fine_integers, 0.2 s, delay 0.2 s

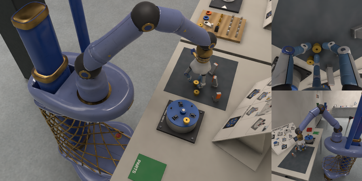R 473 265 885, 0 0 -100, 98 18 0, 35, tips 0 -25 146, 22 13 146, -22 13 146. Base. Camera 550 -569 1817, -27 56 -78, 91 42 -2
47268,26473,88479,20139,24097,-33,3483,0,-2521,14627,2207,1272,14648,-2206,1293,14632,0,0,0

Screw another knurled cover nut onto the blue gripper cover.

47276,26486,87852,20142,24089,-16,2277,0,-1900,14626,1607,942,14649,-1612,989,14634,21,-5,-1
